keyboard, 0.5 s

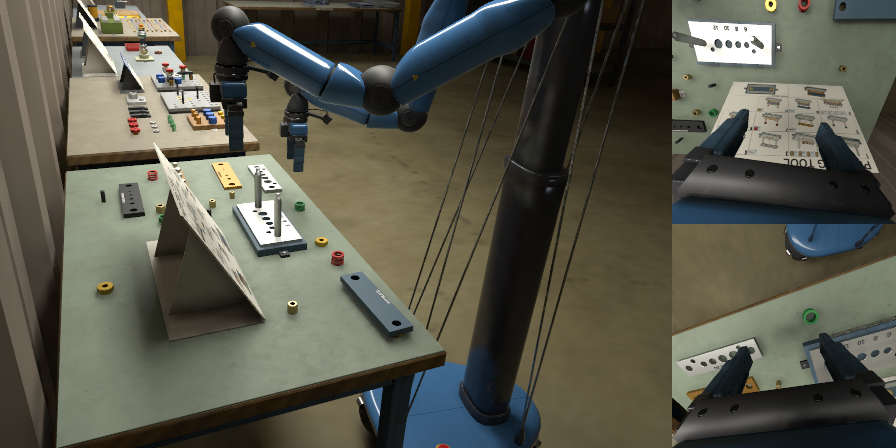R -92 561 1535, -2 100 0, 25 1 -97, 94. L -199 365 1132, 0 100 0, 25 0 -97, 94. Base. Camera 691, 2 44 90, 100 -5 0

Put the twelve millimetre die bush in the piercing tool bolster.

R> a48 f11 w53 q1 x47
